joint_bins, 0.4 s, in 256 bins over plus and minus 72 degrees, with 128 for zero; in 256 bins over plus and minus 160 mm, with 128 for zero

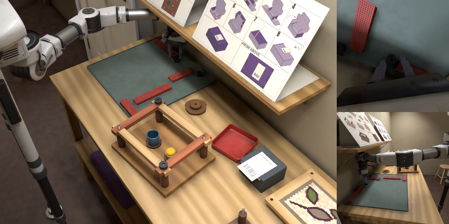R joints -33 87 92 61 92 87 115, 894 33 849, 0 1 -100, -60 80 1, 40. Torso joints 636. Base. Camera 49 -1279 2018, 37 61 -70, 83 -55 -4

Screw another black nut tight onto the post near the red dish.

129 128 128 126 128 128 129 92 128 128 128 128
